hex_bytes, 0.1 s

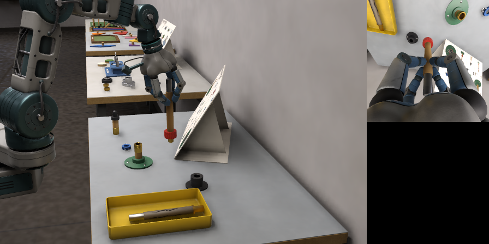R -41 374 1224, 28 95 11, 35 -20 92, 17, tips 0 -18 156, 18 0 156, 0 18 156, -18 0 155. Base. Camera 642, 0 35 94, 100 -1 0

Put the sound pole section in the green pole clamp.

9088627DD7F2827780FC3800800800800800800800800800800800800800800800
